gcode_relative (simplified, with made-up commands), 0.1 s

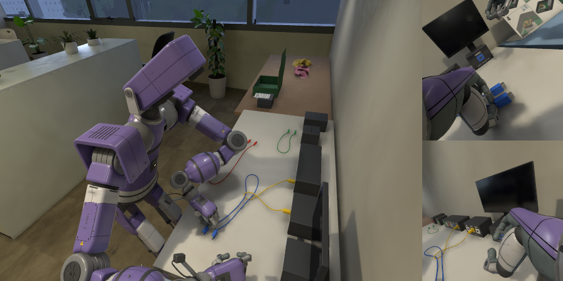R 460 -242 140, -10 79 -60, 94 28 21, 9, tips 17 30 107, 18 64 108, 6 44 74, -10 40 67. L 318 -91 5, 24 -10 -97, -95 20 -25, 0, tips 18 -36 107, 19 -53 109, 6 -43 74, -10 -40 66. Base. Camera 571 -613 817, -32 76 -57, 93 36 -6

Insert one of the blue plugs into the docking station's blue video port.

T1 G91 G1 X0.0 Y0.0 Z0.0 A0.0 B0.0 C0.0 S9.1
T2 G91 G1 X0.0 Y0.1 Z5.2 A0.0 B0.0 C0.0 S0.1
T2 M100 (thumb) 1.0 -7.5 -4.6
T2 M100 (index) 1.6 6.3 -4.9
T2 M100 (middle) 0.0 0.0 -1.6
T2 M100 (ring) 0.0 0.0 -1.5
